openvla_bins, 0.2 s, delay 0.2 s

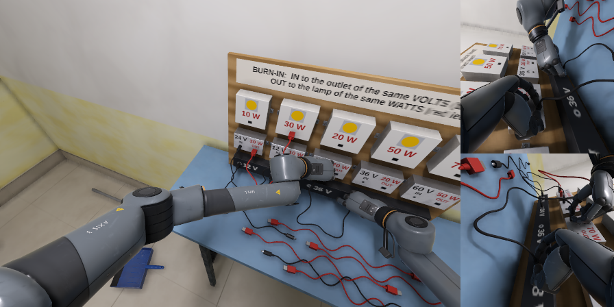R 430 178 737, 26 8 96, -81 -53 26, 1, tips 16 33 107, 25 56 110, 6 45 64, -14 43 56. L 302 63 703, 29 2 96, -96 -3 29, 1, tips 17 -33 107, 25 -57 109, 6 -45 63, -14 -43 57. Base. Camera 726, 0 -70 -72

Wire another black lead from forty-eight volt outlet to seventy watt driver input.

129 126 130 128 128 128 0 128 128 128 128 128 128 128 128 128 128 128 128 129 127 130 129 128 128 0 128 128 128 128 128 128 128 128 128 128 128 128 128 128 128
